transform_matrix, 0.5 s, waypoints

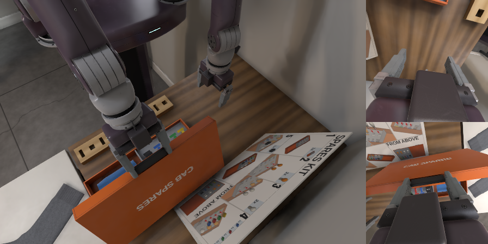R 528 -126 256, 40 5 -91, 13 -99 0, 80. L 377 157 133, 0 -1 -100, -99 -15 0, 94. Base. Camera 698 -140 710, -41 24 -88, 50 87 0
right matrix: 0.906 0.134 0.402 0.528 0.123 -0.991 0.054 -0.126 0.406 0.001 -0.914 0.256; gripper: 0.080
left matrix: 0.149 -0.989 0.001 0.377 -0.989 -0.149 -0.009 0.157 0.009 0.001 -1.000 0.133; gripper: 0.094
base: 0.000 0.000 0.000

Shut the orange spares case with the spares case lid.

right matrix: 0.890 0.132 0.437 0.438 0.117 -0.991 0.060 -0.136 0.441 -0.002 -0.897 0.207; gripper: 0.075
left matrix: 0.149 -0.989 0.002 0.377 -0.989 -0.149 -0.008 0.157 0.009 -0.001 -1.000 0.133
